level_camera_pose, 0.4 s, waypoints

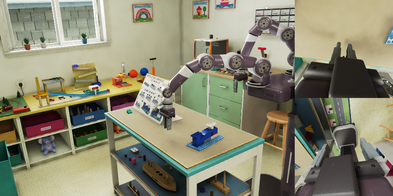R 651 565 1847, 0 100 0, 85 0 53, 94. L 88 659 1453, -1 100 0, 50 1 -87, 21. Base. Camera 731, -2 31 95, 100 5 0
R663641712500600500585500553094 L522665613499600500550501413021 B500500500

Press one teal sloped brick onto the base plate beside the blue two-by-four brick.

R662641712500600500585500553094 L522665613499600500550500413021 B566500500
